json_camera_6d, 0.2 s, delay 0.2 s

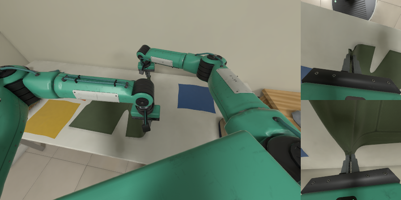R -18 -188 832, 9 43 90, -99 -4 12, 4. L -13 111 509, 5 65 76, -99 -5 10, 7. Base. Head -18 50. Camera 628, 0 -64 -77
{"right": {"position": [-0.018, -0.188, 0.832], "rotation": [-0.086, 0.902, -0.423, -0.992, -0.039, 0.120], "gripper": 0.004}, "left": {"position": [-0.013, 0.111, 0.509], "rotation": [-0.105, 0.761, -0.640, -0.993, -0.050, 0.104], "gripper": 0.007}, "base": [0.000, 0.000, 0.000], "head": [-0.314, 0.871]}

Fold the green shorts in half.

{"right": {"position": [-0.034, -0.201, 0.822], "rotation": [-0.054, 0.901, -0.431, -0.990, 0.007, 0.138], "gripper": 0.000}, "left": {"position": [-0.043, 0.086, 0.489], "rotation": [-0.082, 0.758, -0.647, -0.994, -0.014, 0.109], "gripper": 0.007}, "base": [0.000, 0.000, 0.000], "head": [-0.313, 0.871]}
